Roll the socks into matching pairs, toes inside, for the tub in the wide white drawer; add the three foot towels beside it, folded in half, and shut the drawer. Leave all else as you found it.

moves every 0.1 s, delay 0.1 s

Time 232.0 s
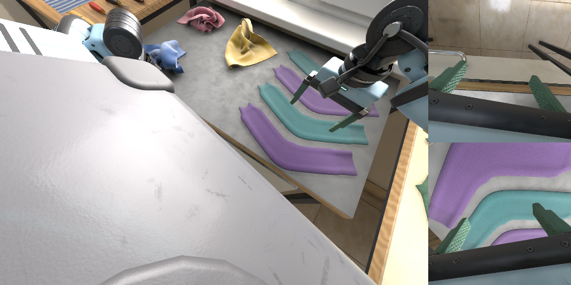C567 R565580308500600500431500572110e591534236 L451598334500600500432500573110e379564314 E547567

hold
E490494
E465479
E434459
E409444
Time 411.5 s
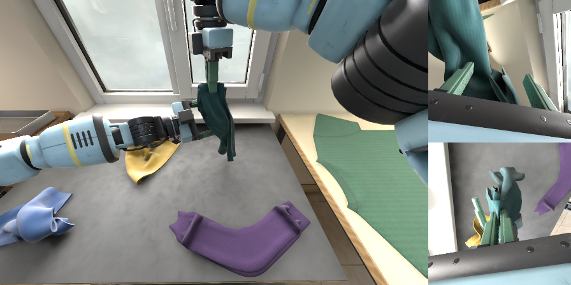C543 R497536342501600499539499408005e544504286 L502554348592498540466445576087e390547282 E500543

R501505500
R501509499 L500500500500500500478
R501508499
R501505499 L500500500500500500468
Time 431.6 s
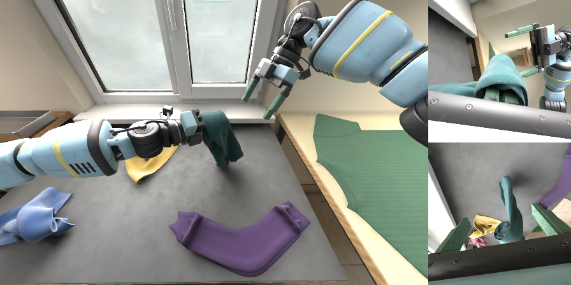C543 R529554350460590484538500407108e584520291 L504557343586507550529413461004e389547281 E500543

hold
hold
hold
hold
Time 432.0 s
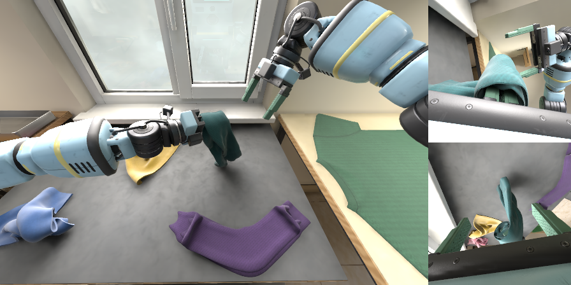C543 R529554350460590484538500407108e584520291 L504557343586507550529412462004e389547281 E500543

hold
hold
hold
hold
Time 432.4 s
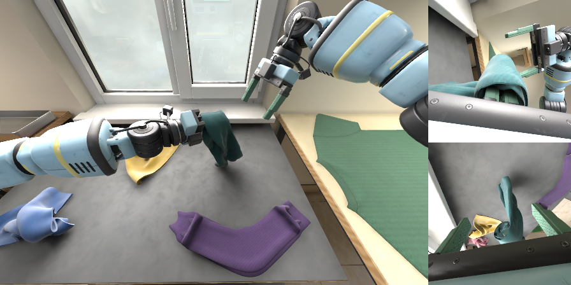C543 R529554350460590484538500407108e584520291 L504557343586507550529412462004e389547281 E500543

hold
hold
hold
hold
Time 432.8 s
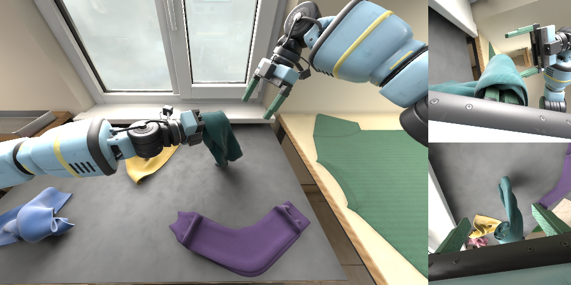C543 R529554350460590484538500407108e584520291 L504557343586507550529412462004e389547281 E500543

hold
L500496500498500498500
L500491501495500495500
L501487501491499492500
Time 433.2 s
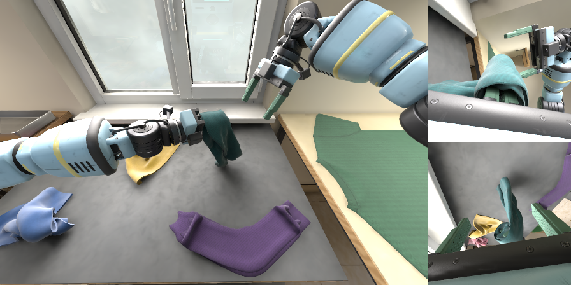C543 R529554350460590484538500407108e584520291 L504555343587506550527411464004e389547281 E500543

L501484501488499489500
L501482500487499488500
L500483500487500489500
L500483500487500489500
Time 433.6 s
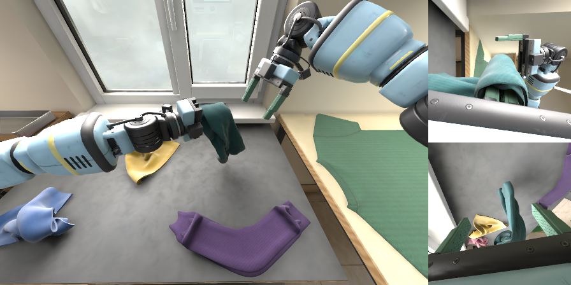C543 R529554350460590484538500407108e584520291 L505548344587501550511402483004e389548281 E500543

L500484501486500489500
L501487500486500489500
L501488500486500489500
L500490500486501489500
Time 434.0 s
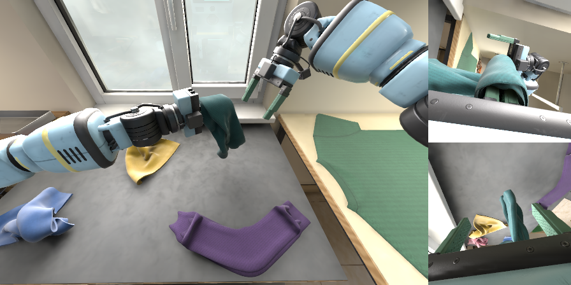C543 R529554350460590484538500407108e584520291 L505542344587497550496400501004e389548281 E500543

L500490500486501490500
L500490501485501490500
L500490500485501490500
L500492500485501490500
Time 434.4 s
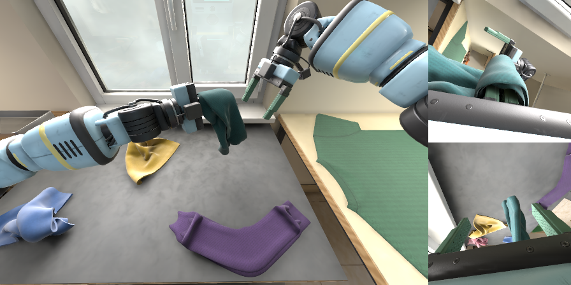C543 R529554350460590484538500407108e584520291 L505538344587494549480405523004e389549281 E500543

L500493500485501490500
L501494501485501491500
L501494501485502491500
L500494500485502490500
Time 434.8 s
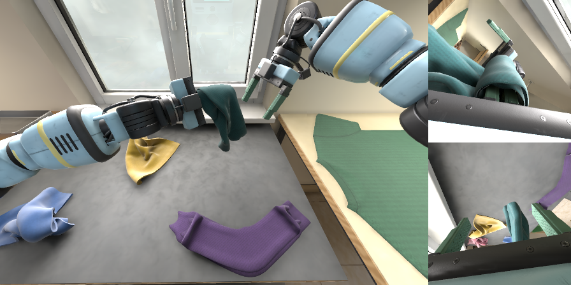C543 R529554350460590484538500407108e584520291 L505534344587492549467418546004e390549282 E500543

L500494500485501490500
L500495500485502491500
L500495500485502491500
L500496500485502491500
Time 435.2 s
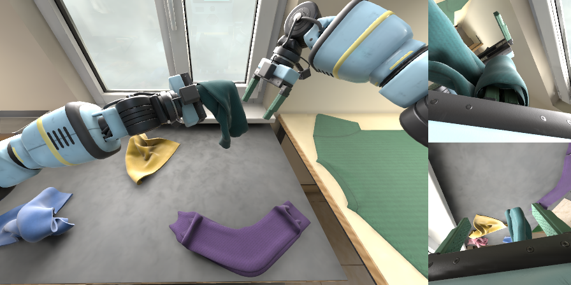C543 R529554350460590484538500407108e584520291 L505532344587491548459434562004e390550282 E500543

L501497500485502491500
L500496501485502491500
L500497500485502492500
L500497500485502492500
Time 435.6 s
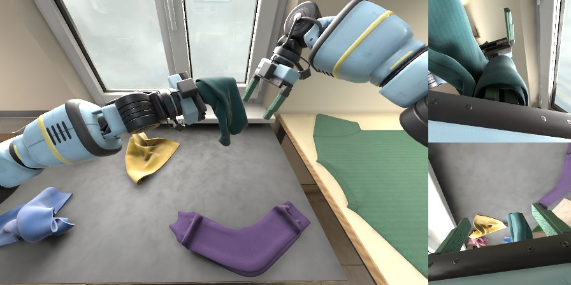C543 R529554350460590484538500407108e584520291 L505531344587490548453456576004e391551282 E500543

L500497500485502491500
L500498500484502491500
L500498500484503492500
L500498500485503492500
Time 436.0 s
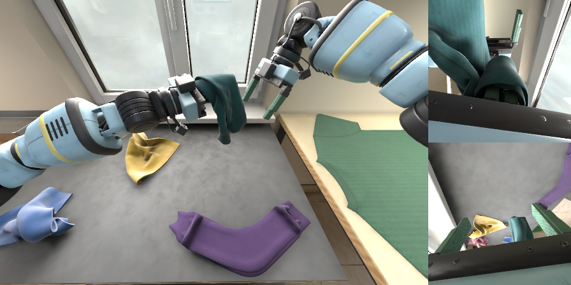C543 R529554350460590484538500407108e584520291 L505530344588490547452484586004e391552282 E500543

L500498500485502492500
L500498500484502491500
L500498500484502492500
L500499501485503492500
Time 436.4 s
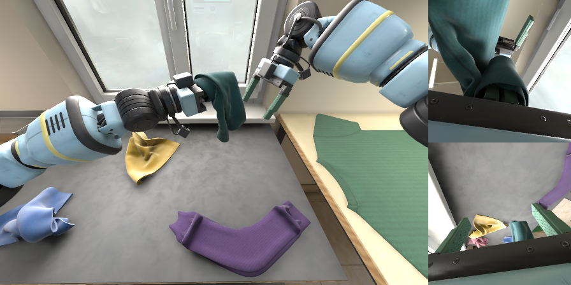C543 R529554350460590484538500407108e584520291 L505529344588489546454508589004e392553282 E500543

L501499500485503492500
L500499500484502492500
L500499500484502492500
L500500500485503492500
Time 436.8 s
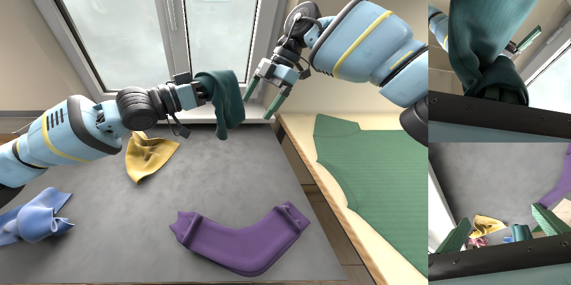C543 R529554350460590484538500407108e584520291 L505528344588489545460534585004e392553282 E500543

L501500500485503492500
L500500501484503492500
L500500500485502492500e500499500
L500500500488502494500e501501500
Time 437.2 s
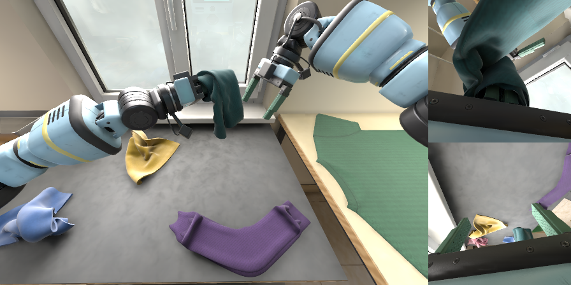C543 R529554350460590484538500407108e584520291 L505529344589489544471559575004e392553282 E500543

L500500500492502496500
hold
hold
hold
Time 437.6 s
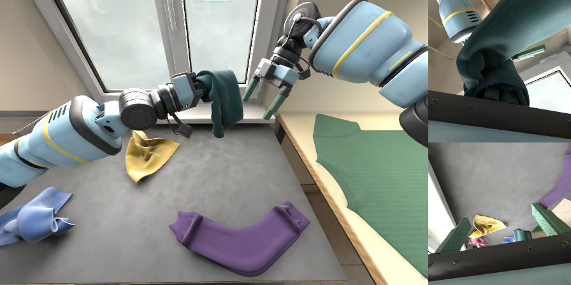C543 R529554350460590484538500407108e584521291 L505529344589488543474566571004e392553282 E500543

hold
hold
hold
hold
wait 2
